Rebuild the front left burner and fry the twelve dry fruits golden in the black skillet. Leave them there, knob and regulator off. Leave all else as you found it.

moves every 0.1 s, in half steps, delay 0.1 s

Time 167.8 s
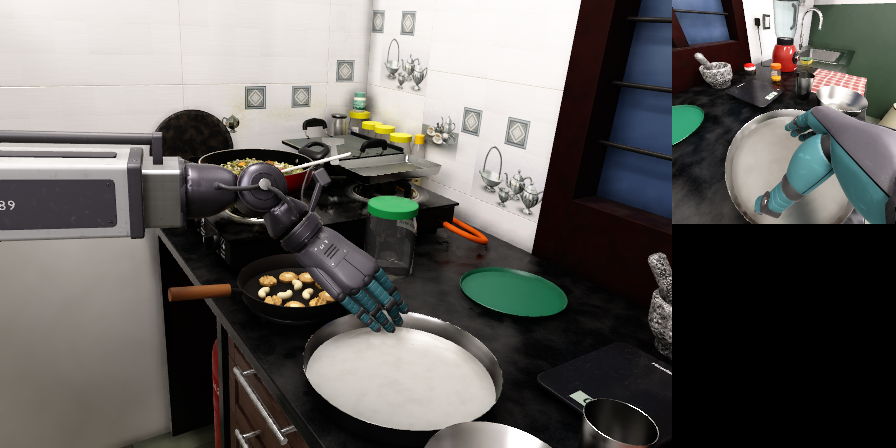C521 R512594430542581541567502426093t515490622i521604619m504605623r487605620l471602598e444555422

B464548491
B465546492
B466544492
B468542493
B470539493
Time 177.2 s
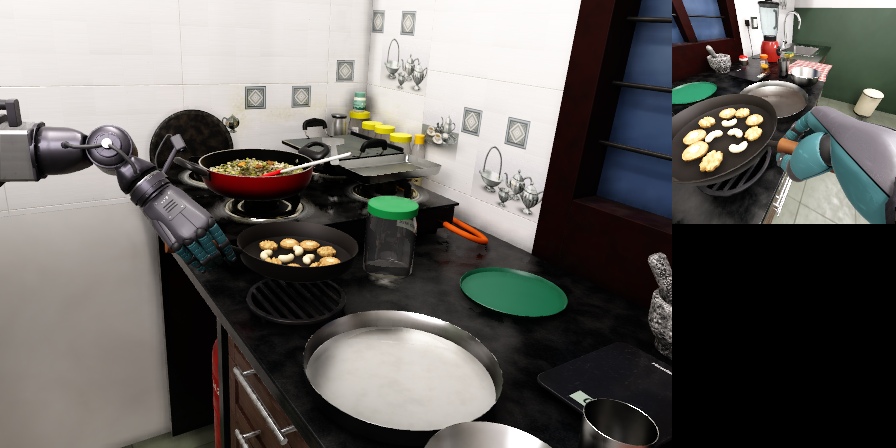C521 R457586453545581537562502421000t514548620i519569622m502552621r487559619l472559608e390547449

R489406528505496491500l500501500
R485408538
R482412545504494493500
R479420554502494494500
R477428562502492494500l501499500
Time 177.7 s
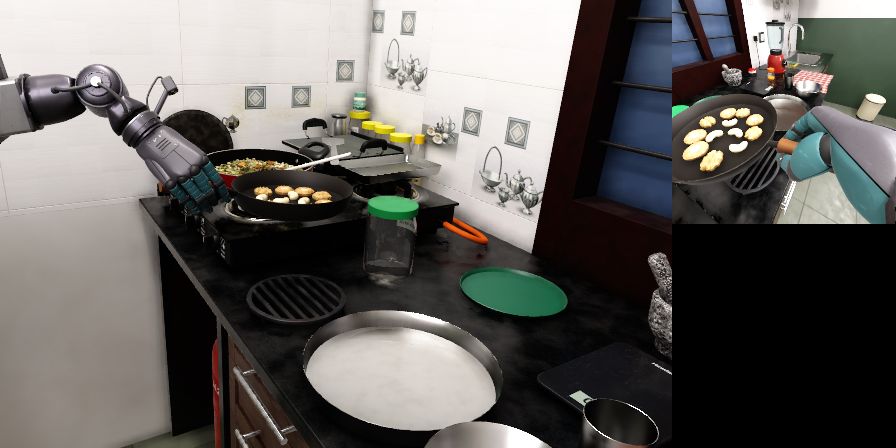C521 R453563463545580540564502423000t514548620i519569622m502551621r487559619l472560608e386529456

R474442573502492494500
R470454577502492494500t506531479m503489494
R467468583504492495500l500502500
R466476587505490494500
R466486590505490494500
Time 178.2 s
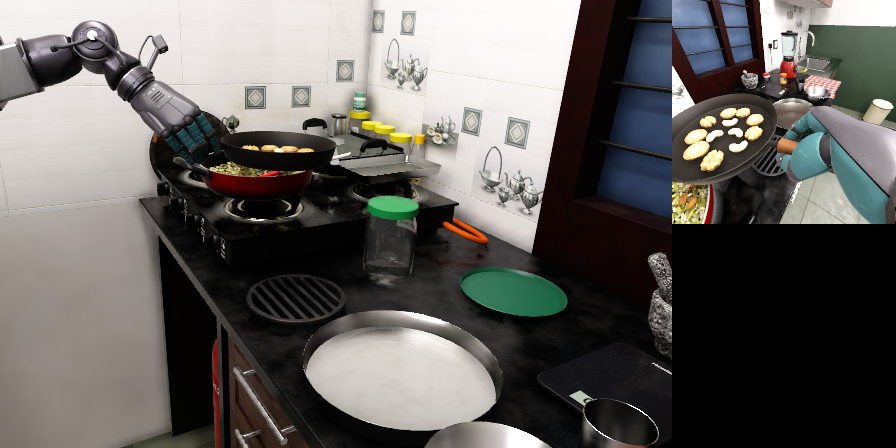C521 R445552483542580542569502428000t514548620i519569622m502551621r487559619l473560608e380521472

R466490590502490494500l500498500
R465494592504490495500
R465496592504490495500
R465496592504490495500l500502500
R465496592504490495500
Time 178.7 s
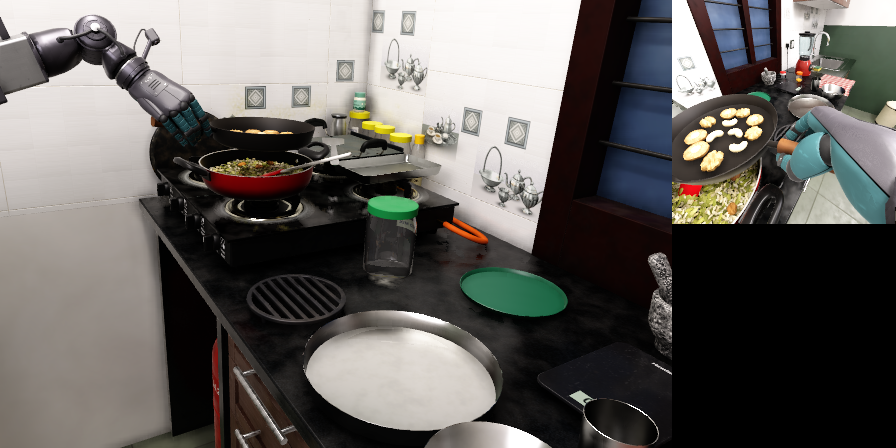C521 R434551511539580546575501434000t514548620i519569622m502551621r487559619l473559608e373520489

R465494592504490495500
R465494592504488495500l500498500
R466494590504490495500
R466496590504490495500
R466496590505490497500l500502500
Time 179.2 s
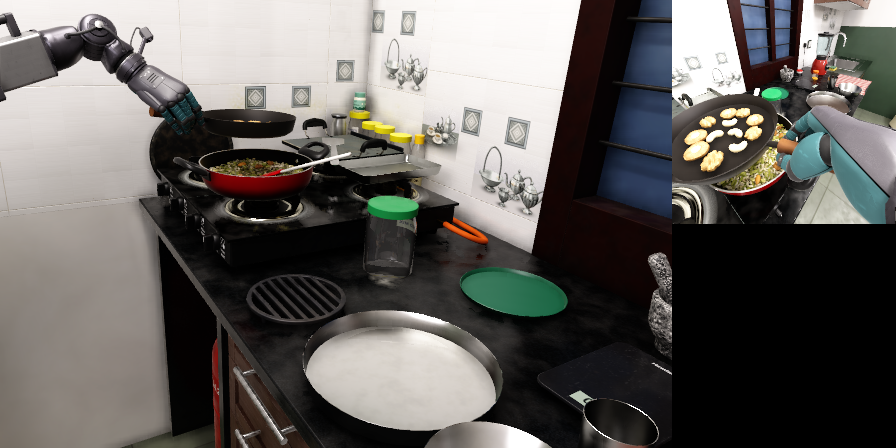C521 R425551536535580549581501441000t514548620i519569622m502551621r487559619l472559608e367520508

R465494592505490497500
R465494592505490494500
R468498589505490494500t506531479l500499500
R467508583505492497500
R469520574505494497500
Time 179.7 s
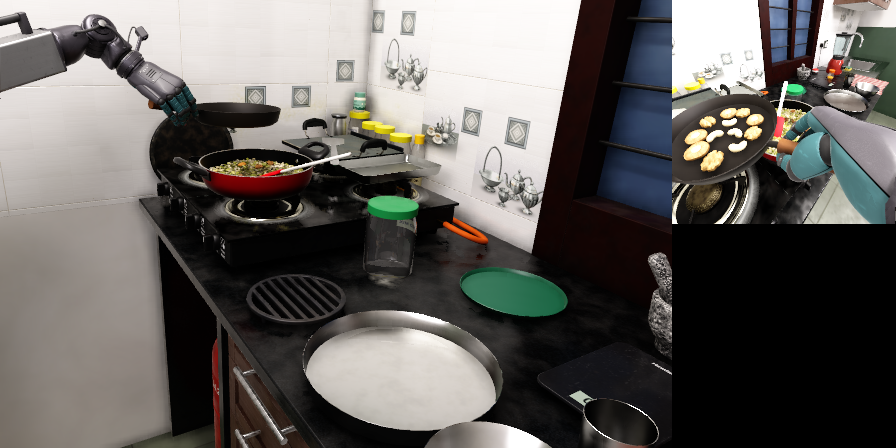C521 R416552558531580551585501447000t514548620i519569622m502551621r487559619l472560608e361520527

R474530560504494495500i501478493l500501500
R478538547
R482544532
R487544521m503489494l501499500
R492540509
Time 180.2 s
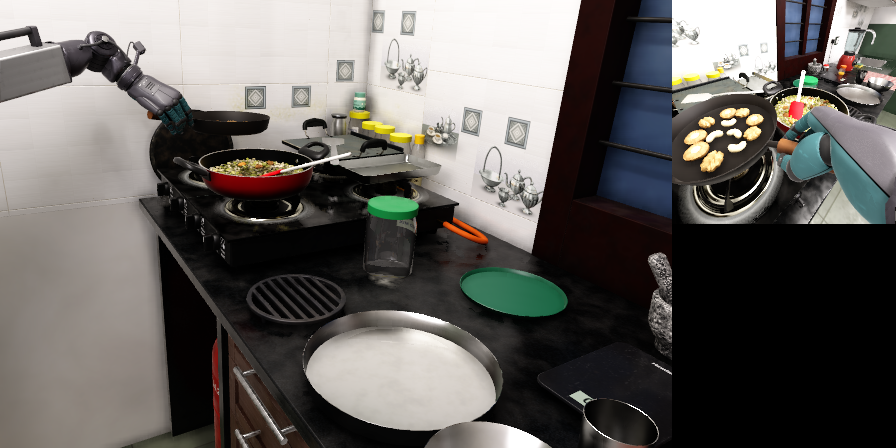C521 R410563573529580552586501450000t514548620i519568622m502551621r487559619l472560608e357530537

R495532503505498497500
R498520499t505531479i501479494l500501500
R500510497
R500502497
hold
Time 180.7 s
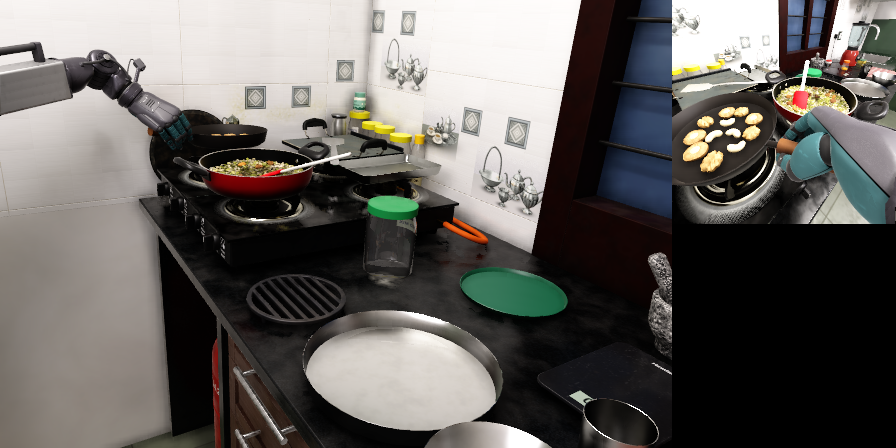C521 R409570574528580553587502450000t514548620i521568622m503551621r487559619l473560608e356535537

hold
hold
R501494496505500494500
R500498497507502495500
R500504497508502497500
R500514497508502499500
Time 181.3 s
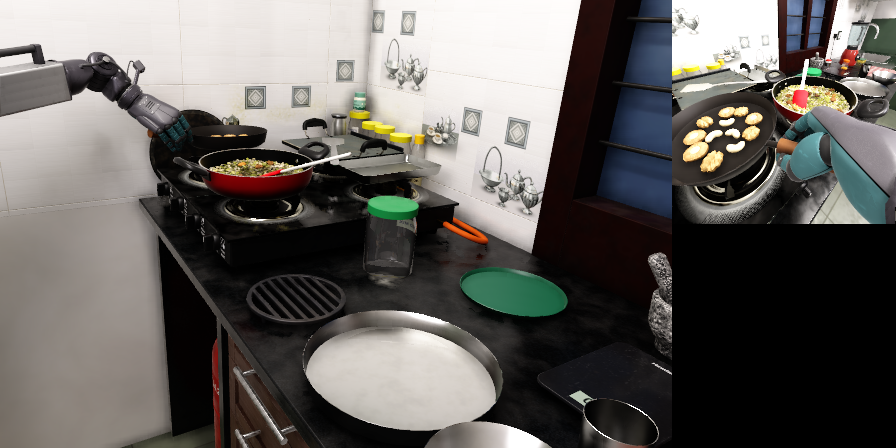C521 R409571574529579554586502450000t514548620i521568622m503551621r487559619l472560608e356536537

R498524496510504501500
R498528496509504502500
R500526497507504501500
R500522497507502498500
R500516497
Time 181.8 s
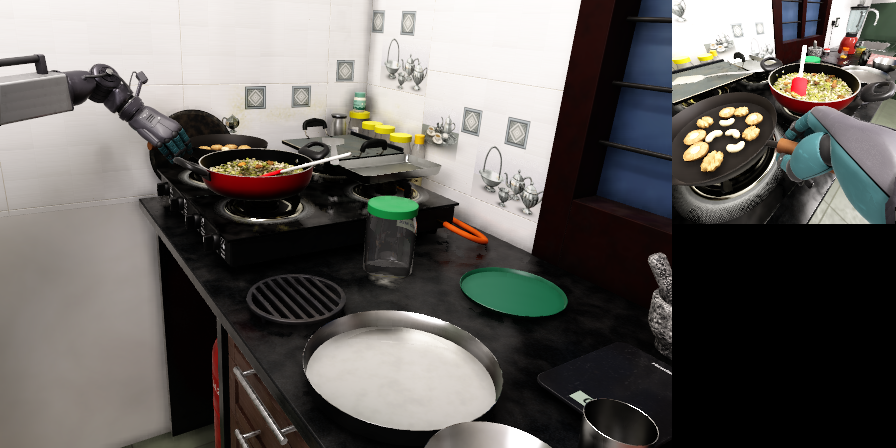C521 R408579574527579556585508447000t514548620i521568622m503551621r487559619l473560608e356542537

R500510497
R501506496
R500506497t505530480i499478493r500499500
hold
hold
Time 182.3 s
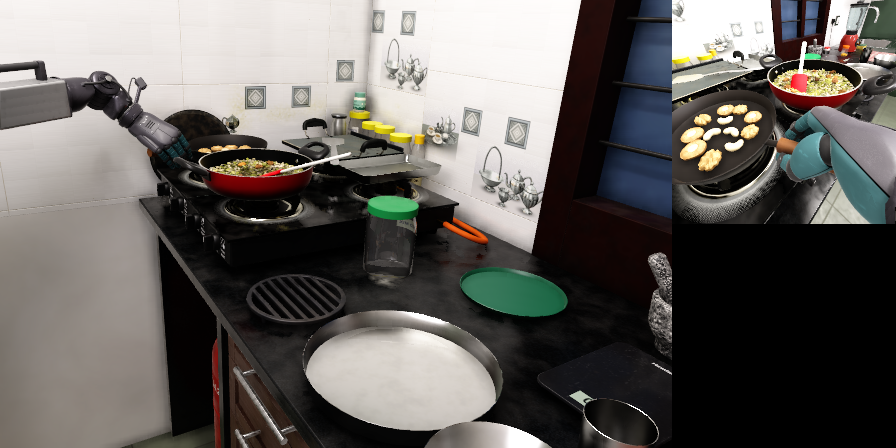C521 R408581574528577557585507448000t515549619i520567622m504550621r487558619l472560608e356545536

hold
R501496498504500495500
hold
hold
R503496497
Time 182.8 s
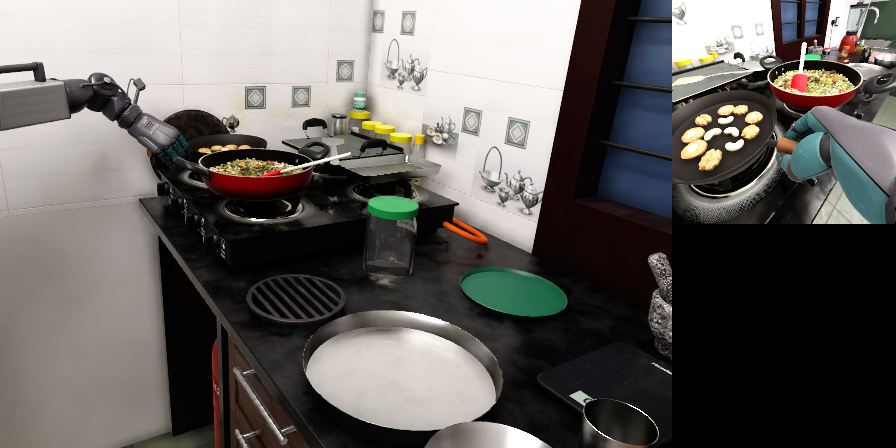C521 R408581574529577557585506448000t515548619i520567622m504550621r487558619l472560608e355545536

R500496497504500495500
R500496497
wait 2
R500496497504500495500
Rt505529480
Rt506528480
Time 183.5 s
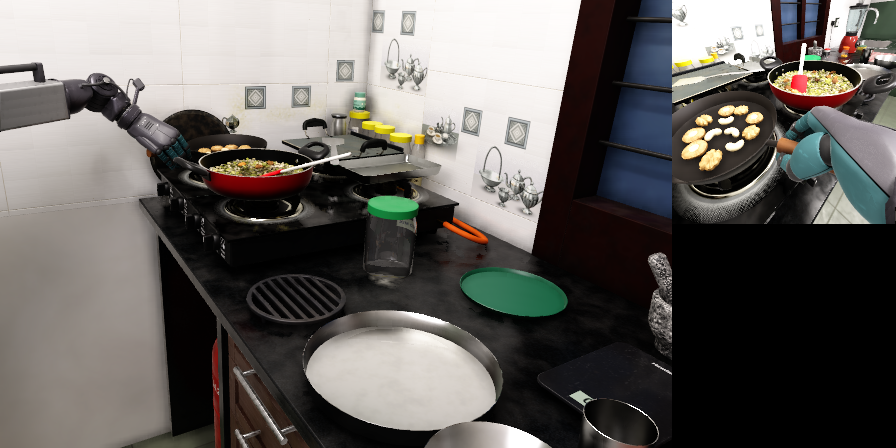C521 R408581574530576557585506448000t515548619i520567622m504550621r487558619l472560608e354546536

Rt505528481m501491495
R501498498499500502500t504523485i500483495m500493496
Rt502509495i500493499m500498499
Rt501499500i500501500m500502501
R503500497504500498500t501499500m500503501r500501500l500501500
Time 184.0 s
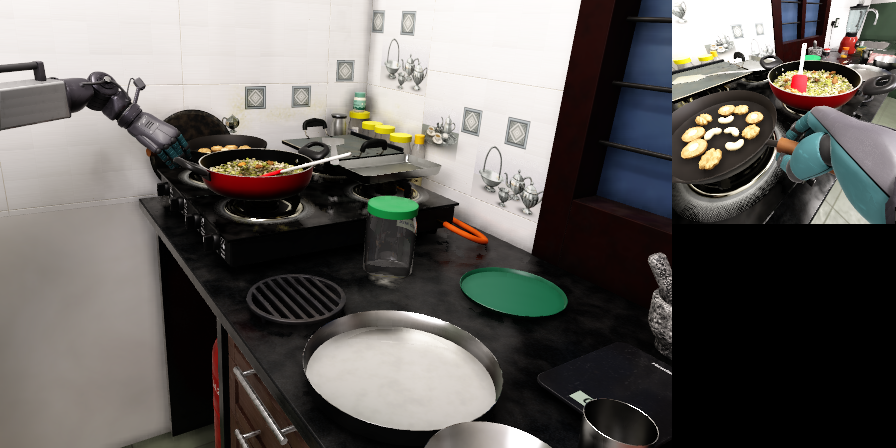C521 R408581574529577556585506448000t515547620i519568622m502550621r487558619l472560608e355545536

Rt500499500r500502500l500502500
Ri500501500m500502500r500502500l500502500
Rt500498499i500502500m500503500r500503500l500504500
Rt500491500i500508500m499508500r500505500l501505500
Rt501480501i501512501m500515501r500508500l500509500
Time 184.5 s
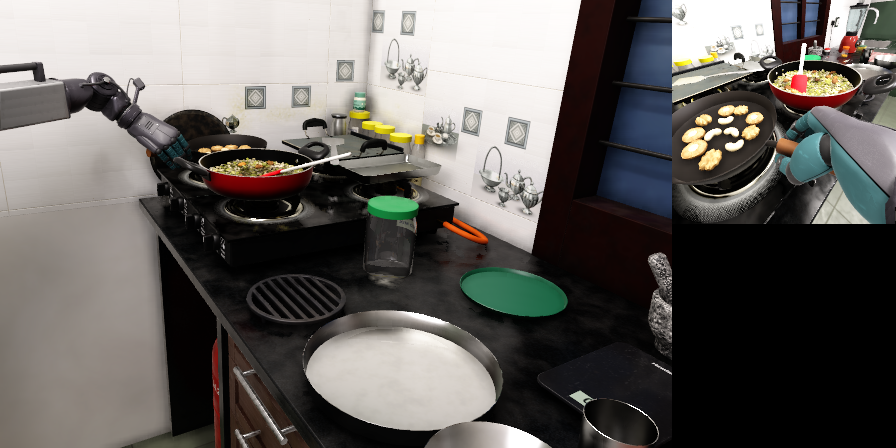C521 R408581574529577557585506448007t515542620i519572622m502555621r487563620l473565608e355545536

Rt501479502i501513501m500513501l500511499
Rt500485502i501510501m501511501r500509500
Rm502508501
Ri501501500l500502500
R503492500497500503500
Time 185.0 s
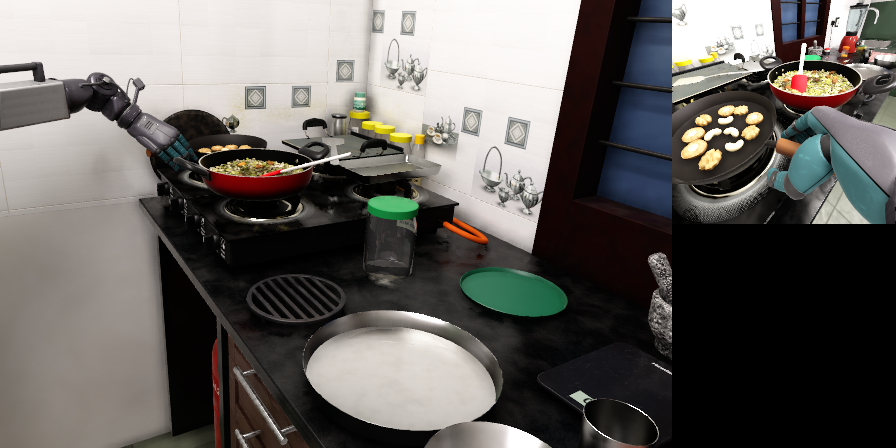C521 R408581574529577557585506448044t515521622i521586623m504573623r487574620l473576607e355545536

R506480500496500507500i500498500
R506458500498500506500i500498500
R506440500i500498500
R503428500i500498500
R503428500i500497500
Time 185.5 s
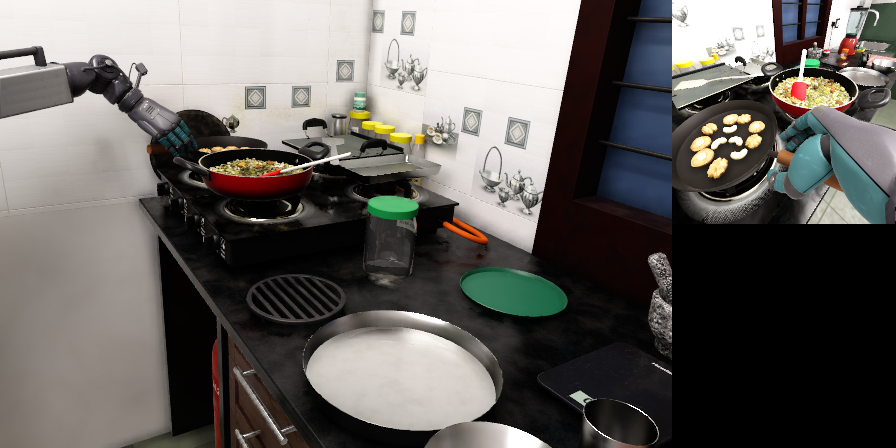C521 R408567574527579556585508448043t515521622i521583623m504574623r487575620l473576607e357534537

R503444500i500497500
R504464501i500497500
R503482500i500497500
Ri500497500
Ri500497500
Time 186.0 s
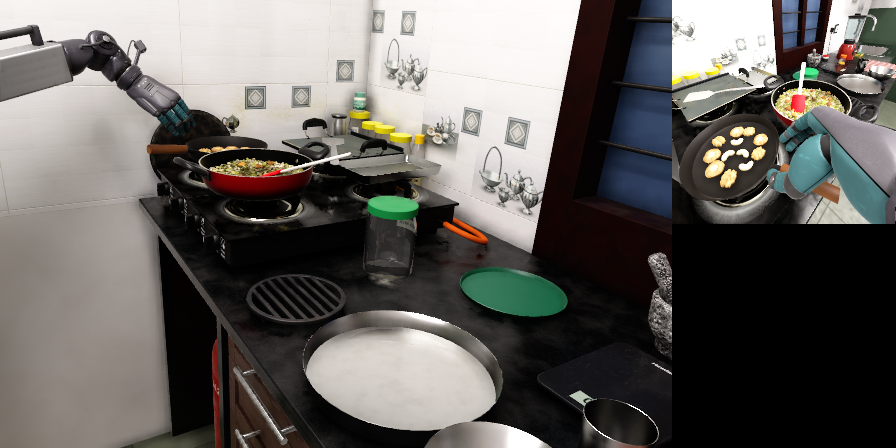C521 R408560574527579556585508448040t515521622i521578623m504574623r487575620l473576607e357526538

R503500500i500497500
Ri500497500
Ri500497500
R503500497
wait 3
Rt503502500i500503500m500501500
Rt526514499i501517499m500512502r500504500
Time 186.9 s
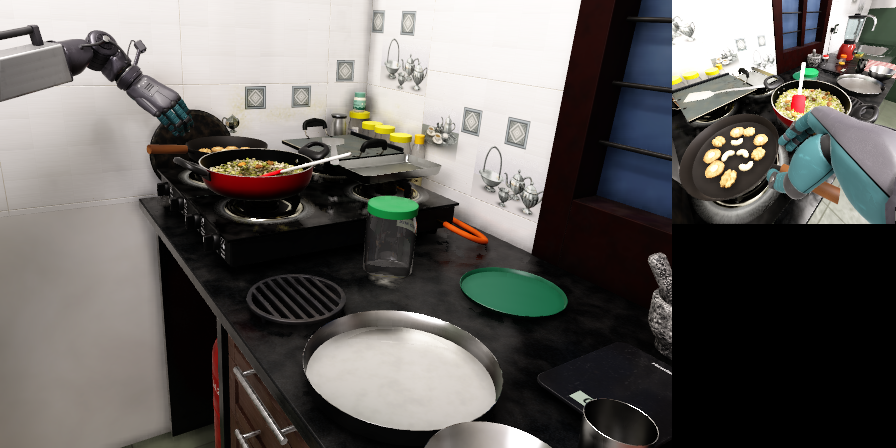C521 R408560574527579556585508448038t515521622i521574623m504574623r487575620l473576607e357526538

Rt547534488i503544488m500531501r499521500l497508498
Rt547552472i505555475m500556488r498539494l493522493
Rt522561459i505544473m500554480r497550482l489536481
Rt492552462m500542474r497543476l492531479
Rt485530478l495521481
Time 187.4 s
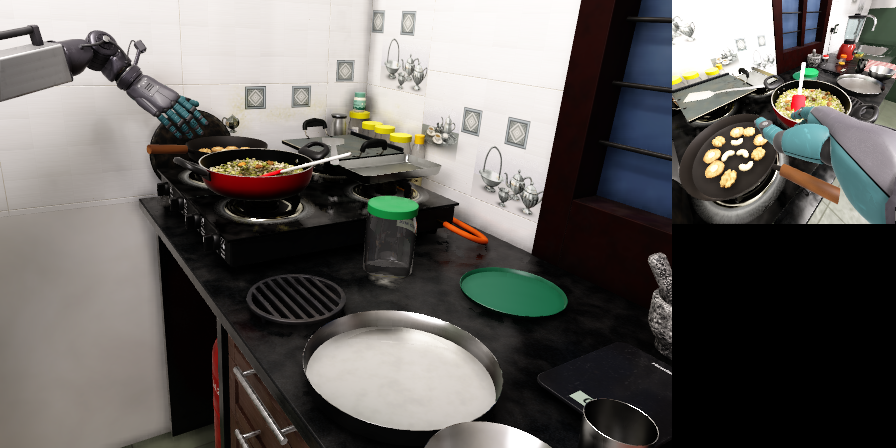C521 R408560574527579556585508448033t568591583i526637596m504641606r484629604l462611591e357526538

Rt493511491i499498502m501504496r499506495l499506493
Rt498496503i494480517m500483514r500493506l499502498
Rt495481511i491451527m499440524r501462520l501486512
Rt484467512i492427520m500411504r505420509l507451519
Rt473458503i497437507m502417477r507412481l515425500
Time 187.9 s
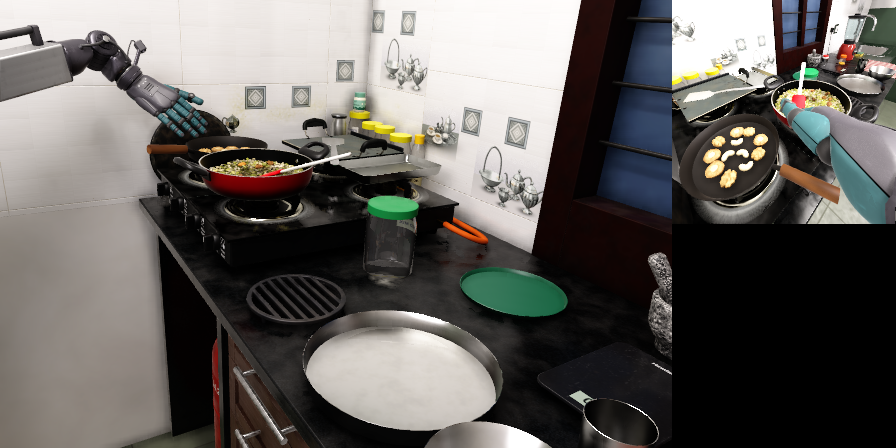C521 R408560574527579556585508448000t554590584i519604619m503607623r484612614l462610592e357526538

Rt471462496m503452468r507437461l516435478
Rt480475494i501487498m502480477r504474469l519467470
Rt491490496i500496499m501493489l508489481
Rt496497497m500496494r500498495
R500502500500498500500t498498498i501496499l501499497
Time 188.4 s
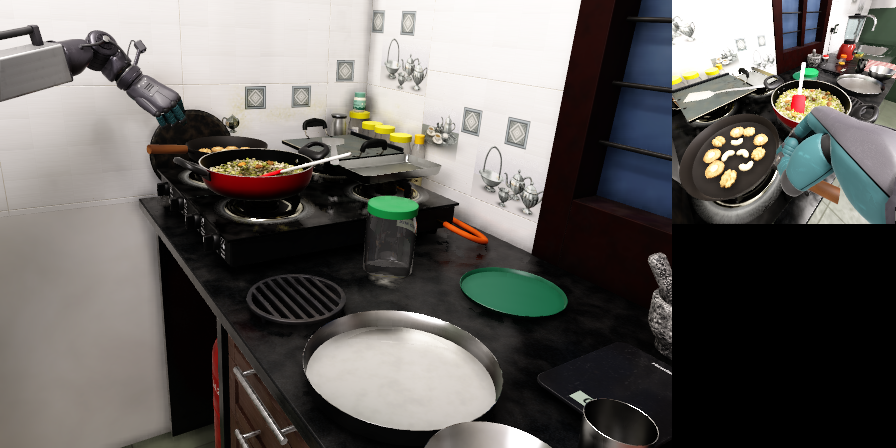C521 R408560574527579556585508448000t523547581i517553620m506537589r491532580l480533573e357526538

R492504506500496500500m500499499
R478508513500490500500
R463516521501482498500i500499500
R448528526501476498500
R437542530500470497500
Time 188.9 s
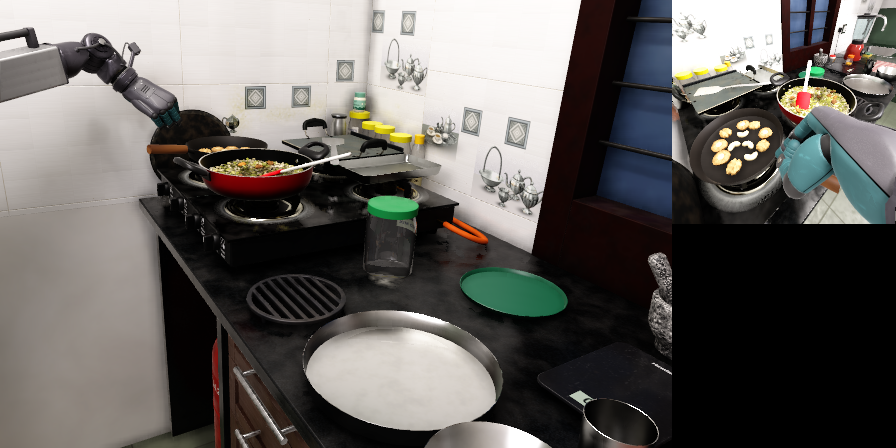C521 R400564579521578559591507458000t522545580i518550619m506536587r491531578l481532571e351530537

R431556527500464497500
R430572519500460497500
R438584507500460497500
R447594494500462500500
R458602481500464500500
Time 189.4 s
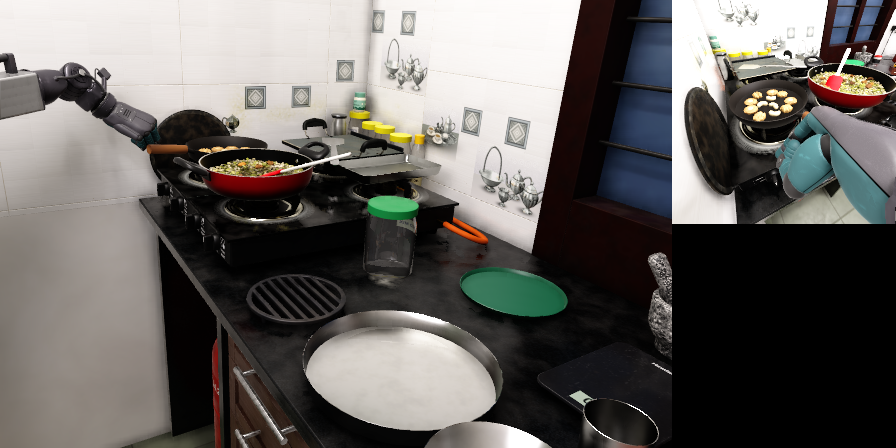C521 R382584583503578562599504491000t522545580i518550619m506536587r491531578l481532571e342547529

R470608471501466498500
R478610462503470500500
R486610453504474501500
R492610448506478500500
R498608445508482497500
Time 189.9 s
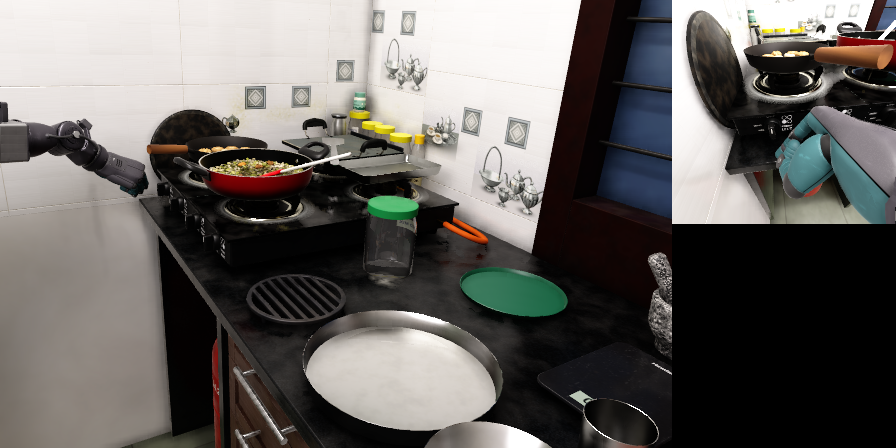C521 R376613573488577563599502517000t522545580i518550619m506536587r491531578l481532571e342572513

R505604446510488495500
R515598447512492492500
R528594450512498486500
R542588455513504482500
R557582462511508478500
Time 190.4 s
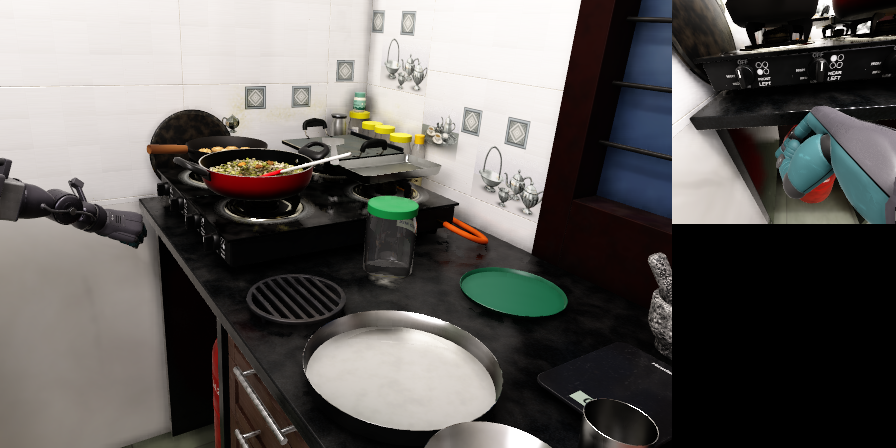C521 R379636562490571570597491522000t522545580i518550619m506536587r491531578l481532571e345598499

R573574468508512475500
R589566472504516471500
R599556478502520470500
R603546486501520469500
R604538490499520470500
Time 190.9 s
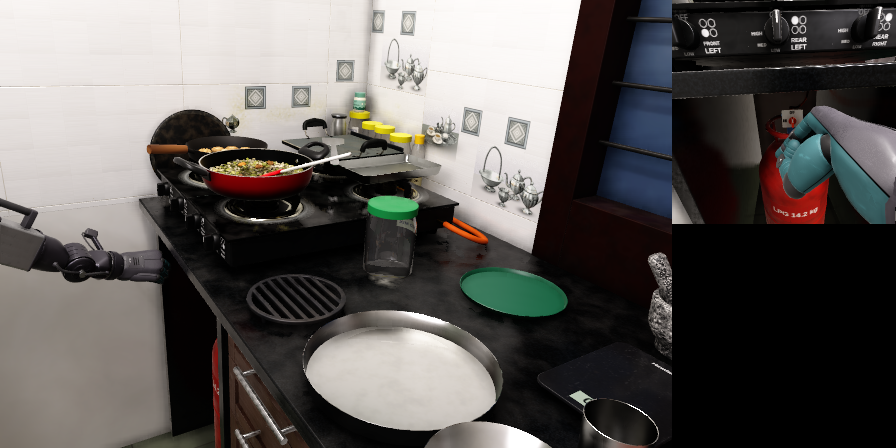C521 R404655555519565573593464507000t522545580i518550619m506536587r491531578l481532571e356621498

R599528494498520475500
R585518494497518479500
R564510497499514483500
R544506499499508489500
R528502498498504493500
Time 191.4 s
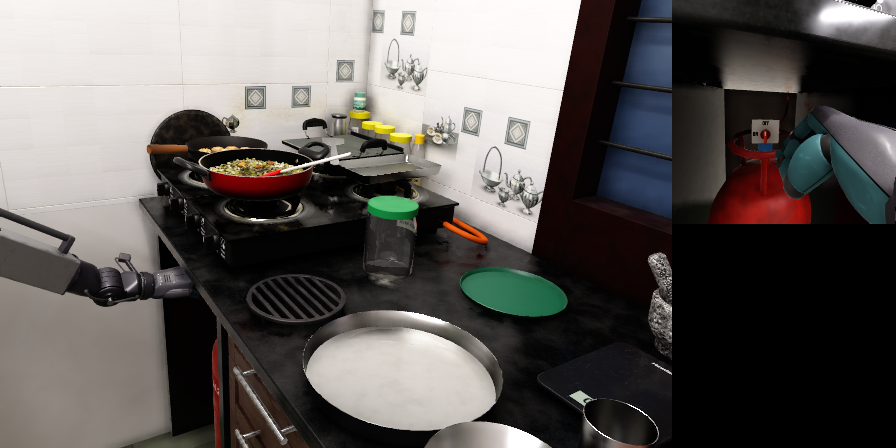C521 R423659554539561569586449497000t522545580i518550619m506536587r491531578l481532571e367631503

hold
hold
R500500500
hold
hold
R509500505500502500500
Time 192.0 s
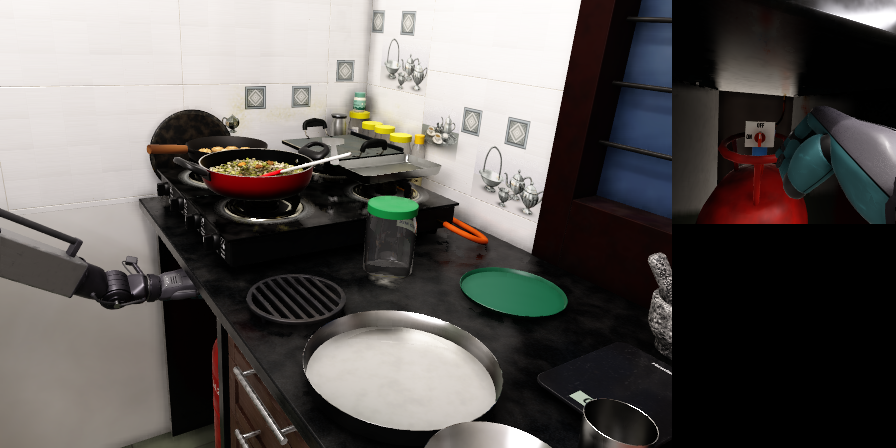C521 R425659554541561568585447496000t522545580i518550619m506536587r491531578l481532571e368632503

R518498510500504500500
R530498518502506501500
R540498524500508500500
R544496528501508498500
R543496527501508498500
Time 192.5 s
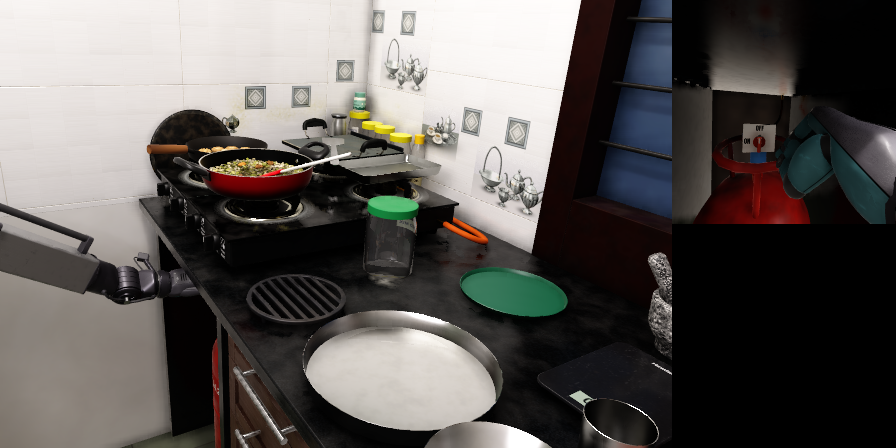C521 R433659559545560566584447491000t522545580i518550619m506536587r491531578l481532571e374632511

R533498521500506500500
R522498514500504500500
R512498505
hold
hold
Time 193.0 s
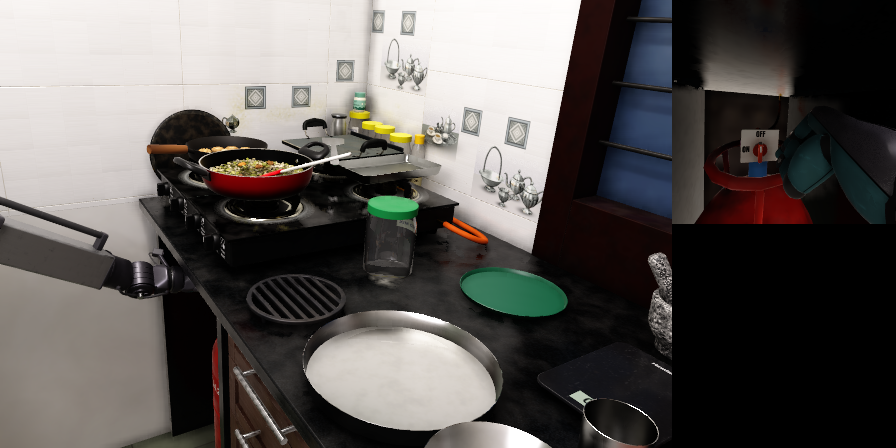C521 R438659562547560565584447488000t522545580i518550619m506536587r491531578l481532571e377633515

hold
R512500508
R524502518
R537506527500502500500
R543508530
R540506527
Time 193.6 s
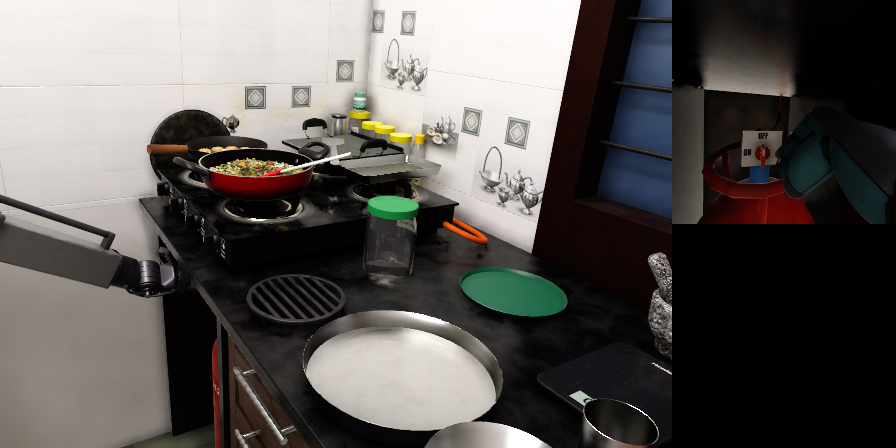C521 R444659567548560564584446488000t522545580i518550619m506536587r491531578l481532571e383634520

R533502521
R520502517
R508502515
R500502516
R495502514
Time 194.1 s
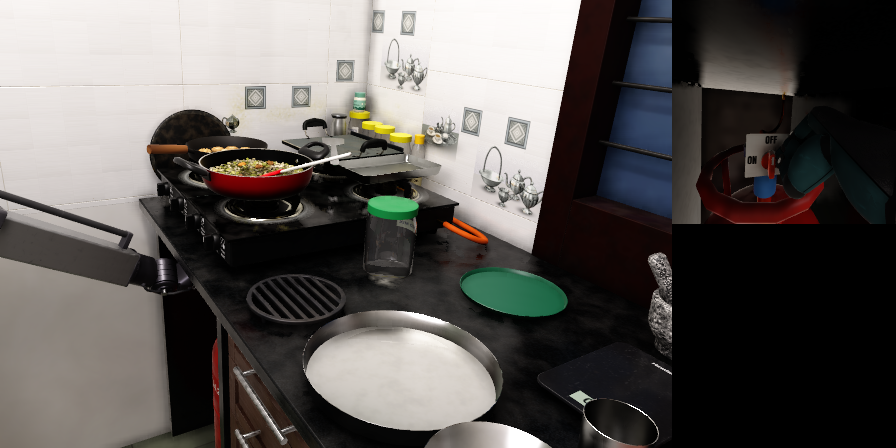C521 R449660572548560564583446488000t522545580i518550619m506536587r491531578l481532571e388635525

R493504520
R493506523
R492510527
R493514529i501497499
R495522530i501496499
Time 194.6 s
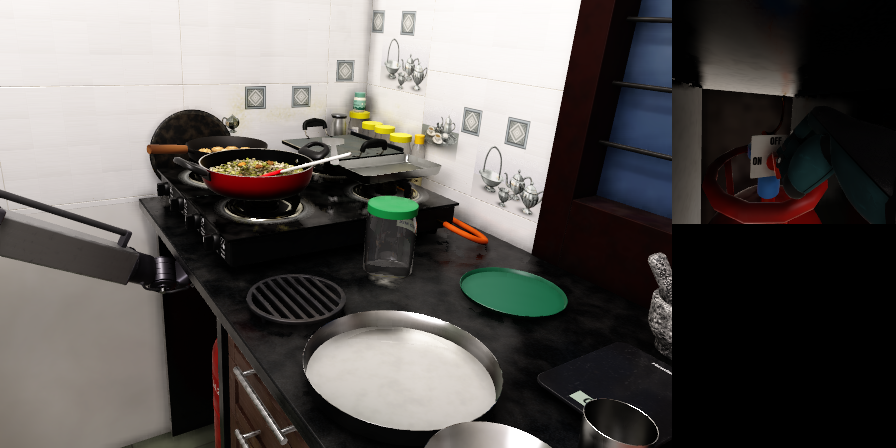C521 R448660573549559564583446486000t522545580i517554621m506536587r491531578l481532571e386635527

R496528529i501495499
R496532529i501493498
R498534530i501490497
R499532534i502488497
R502532534498496506500i503485496
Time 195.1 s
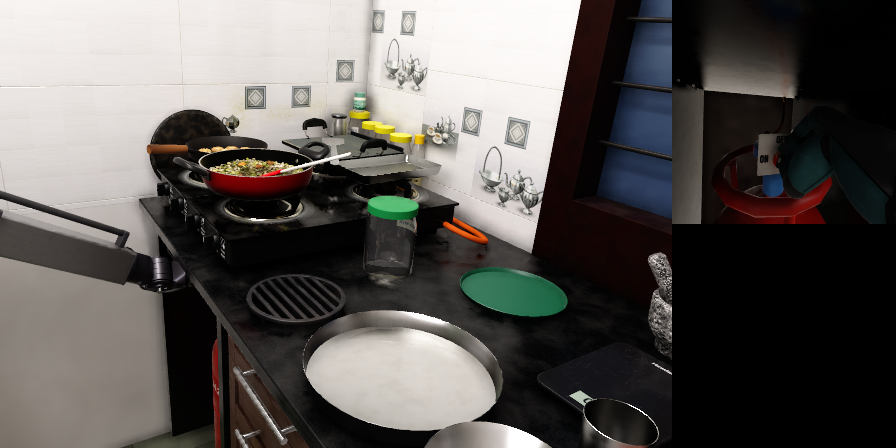C521 R446660575551558564582444485000t522545580i516562622m506536587r491531578l481532571e384637529

R504532532i503483495
Ri502482495
Ri502484495
R502512504
Ri502490496
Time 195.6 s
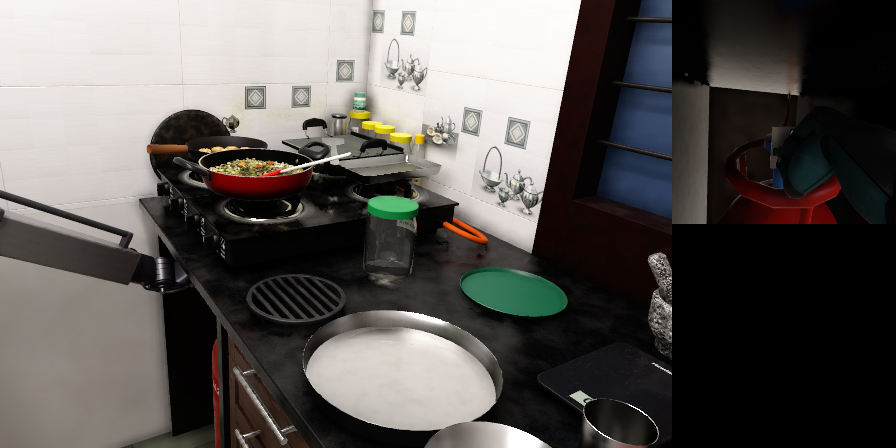C521 R446664580548560564583446488000t522545580i519546618m506536587r491531578l481532571e385639533

R498494496i501492496
R495492493i499495498
R486486485500498503500i497502501
R479484476i497505502
R478484462i499503501
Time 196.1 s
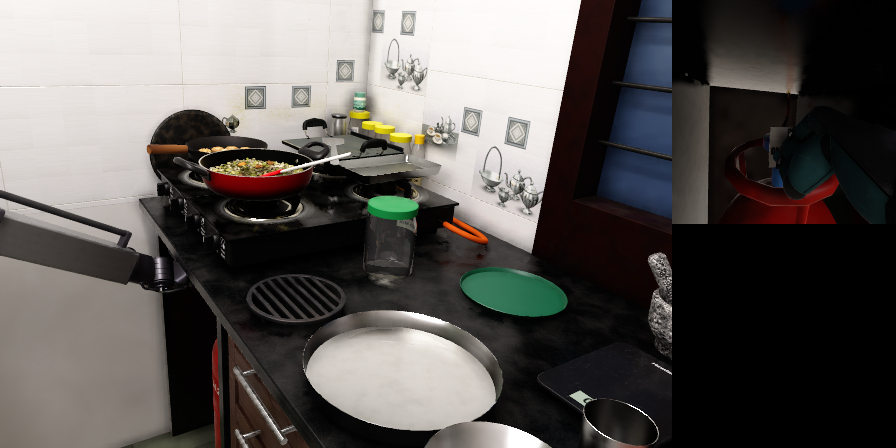C521 R444662578547561564584447488000t522544580i519545618m506536587r491531578l481532571e382636529

R481488449i499503501
R488490444
R492492445
R497496458
R498498472
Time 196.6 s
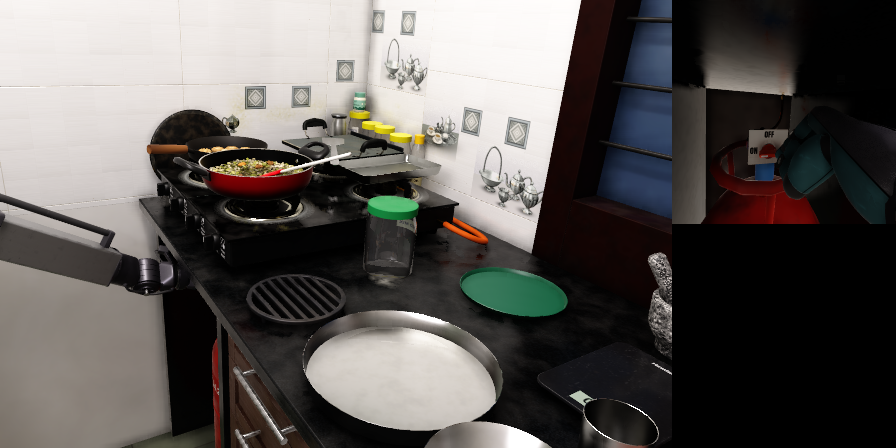C521 R440659564547561564584447488000t522545580i518549619m506536587r491531578l481532571e379633517

R502500486
R502500494
hold
hold
R489500498501502498500
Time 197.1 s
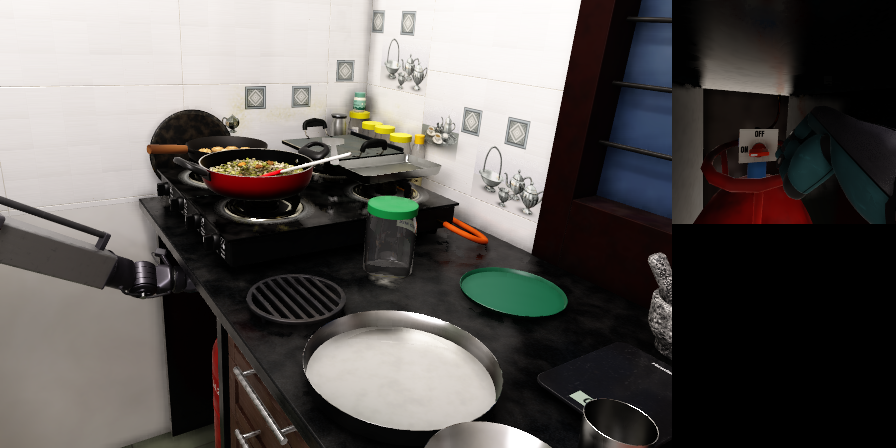C521 R440659562547561564584447488000t522545580i518549619m506536587r491531578l481532571e379633515

R476500497
R454498494501504498500
R437494493504506498500
R414490489506508500500
R400484484506508500500
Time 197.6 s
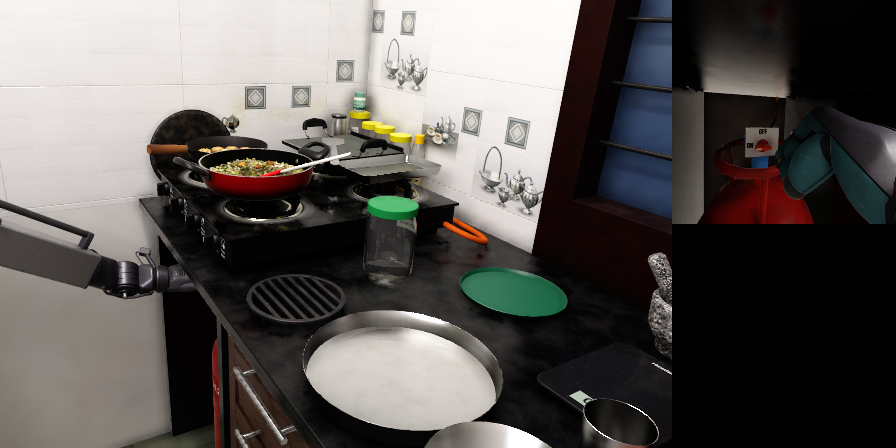C521 R426658561551558564583447483000t522545580i518549619m506536587r491531578l481532571e365632515

R393470483504506501500
R393458483503506505500
R399444488503502508500
R406432498501500508500
R421418508499496507500
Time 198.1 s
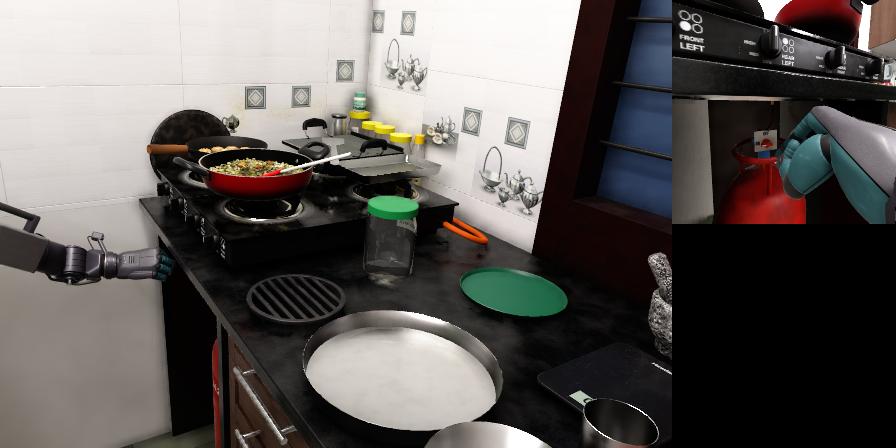C521 R398646557551559563584451478000t522545580i518549619m506536587r491531578l481532571e340619511

R433408519499492504500
R451400529496488502500
R463396536494486498500
R479396542495484496500
R490402545497486495500
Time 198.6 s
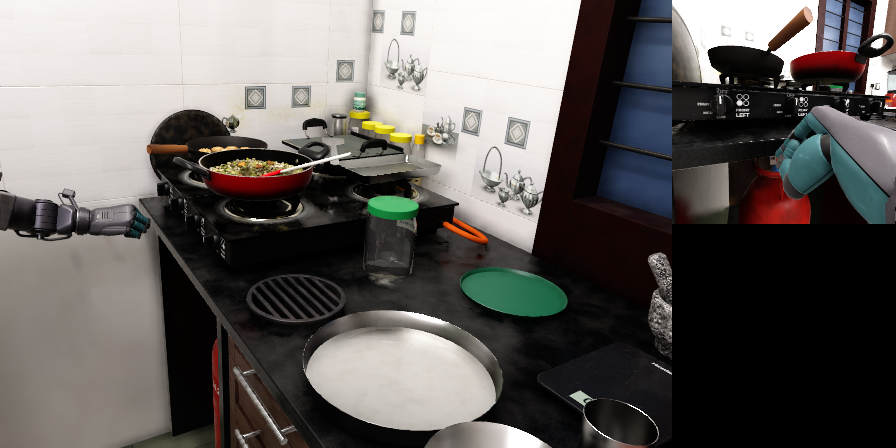C521 R385620565544562565586450488000t522545580i518549619m506536587r491531578l481532571e330595512

R498416541500488494500
R504432535500490494500
R506452524501494496500
R505470515503496497500
R505486507501498498500
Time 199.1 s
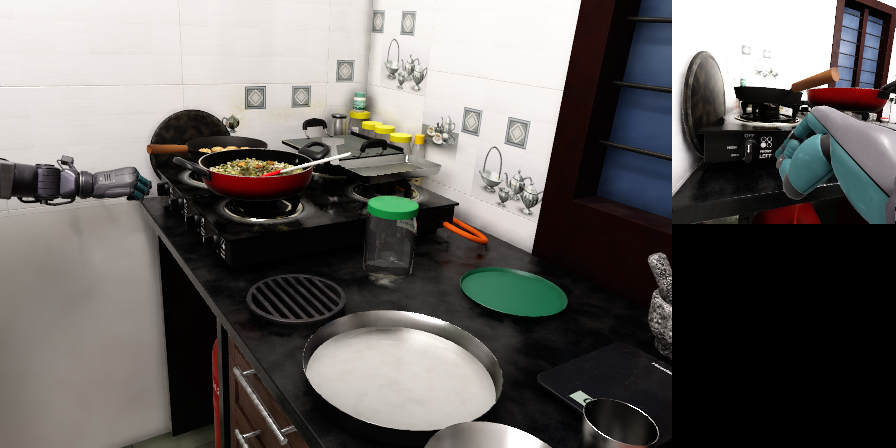C521 R385604573542561568585447495000t522545580i518549619m506536587r491531578l481532571e332583516

R504496501
hold
hold
R505502512
R506502527501500498500
R511504539
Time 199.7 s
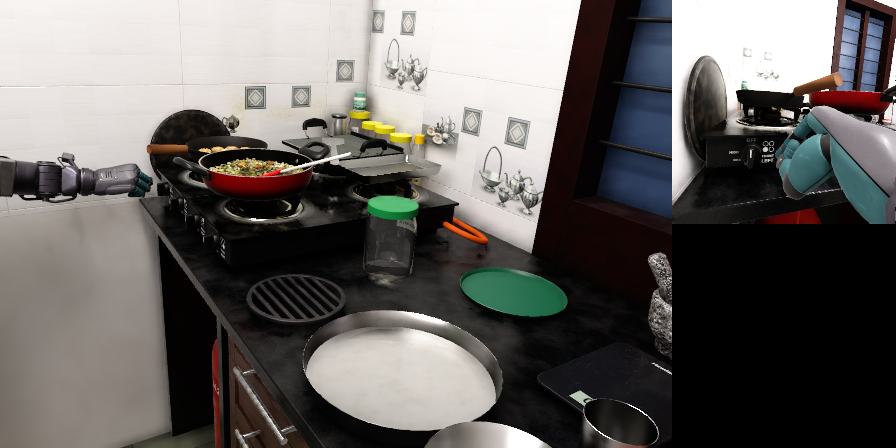C521 R385604575542560568584447495000t522545580i518549619m506536587r491531578l481532571e332584519

R514504542
R519504536
R521502524502498501500
R517500517
R508498515
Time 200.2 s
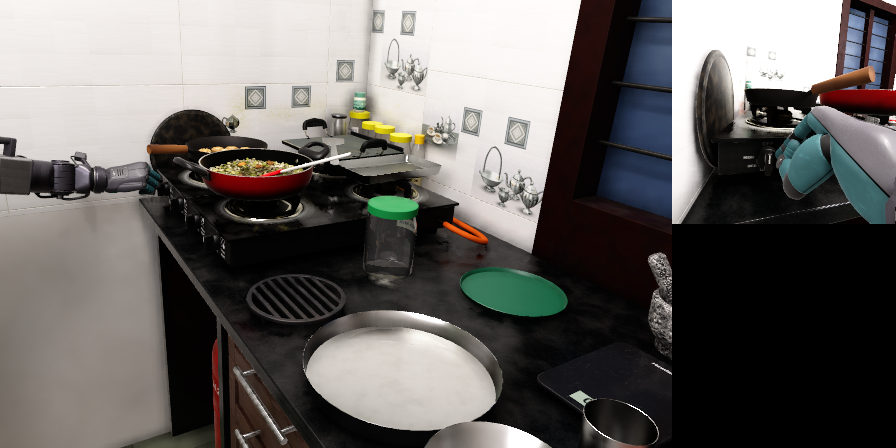C521 R389605584542560569584446495000t522545580i518549619m506536587r491531578l481532571e336585527

R501498514
R494498516
R491500519
R493502517
R494506516
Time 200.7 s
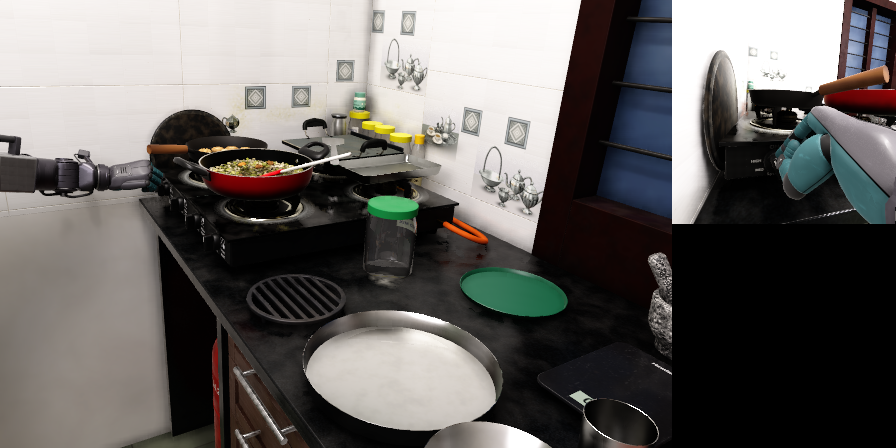C521 R388604588542560569584446495000t522545580i518550619m506536587r491531578l481532571e335585530

R494510516
R494510513
R498510509500500500500
hold
R500504503
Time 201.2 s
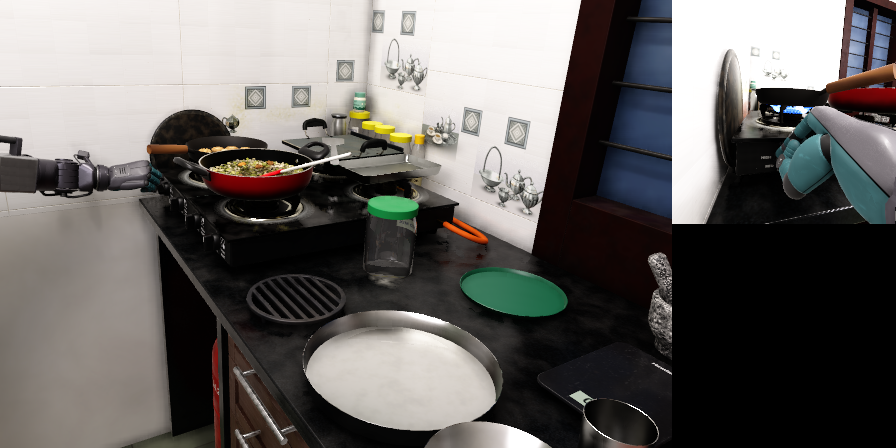C521 R387606591542559569584446495000t522545580i518551620m506536587r491531578l481532571e334586533

R502502501
Ri500497499
hold
hold
R502504501
hold
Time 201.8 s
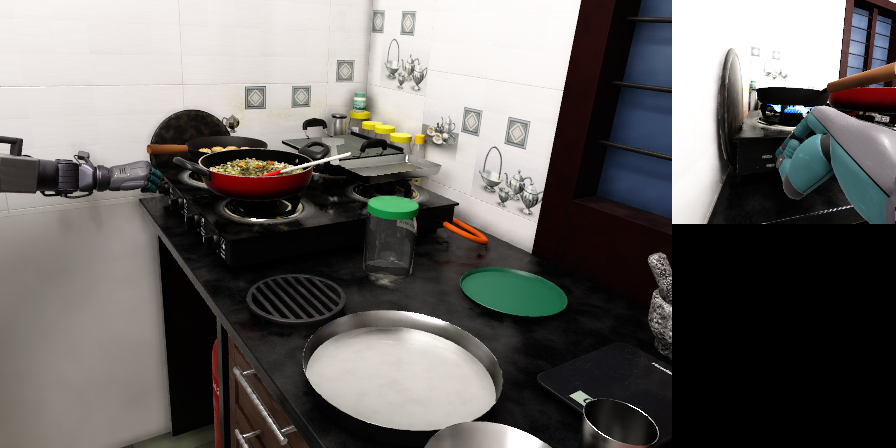C521 R387606591542559569584446495000t522545580i518551620m506536587r491531578l481532571e334586533

Ri501497499
R501502498
hold
Ri500497499
hold
R500498497
R497494495i500496499
R489490485
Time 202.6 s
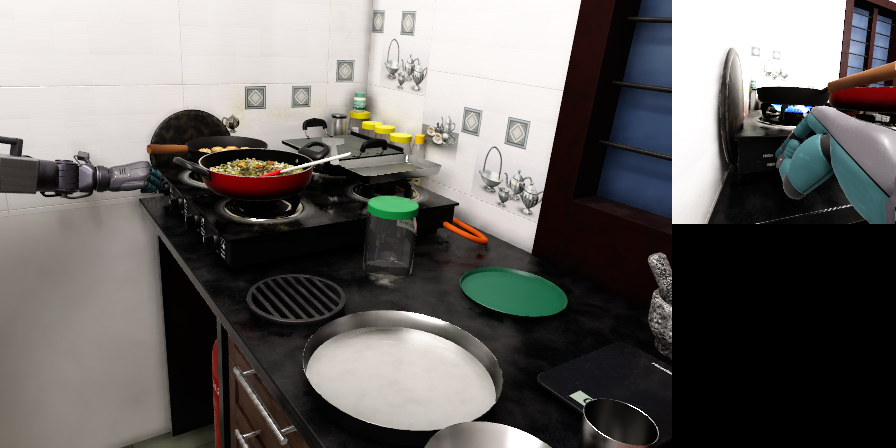C521 R386606591542560569584446495000t522545580i518549619m506536587r491531578l481532571e334586533

R484486473i500499500
R489488458i500501500
R495492448499500502500i500502501
R505496443
R512498444
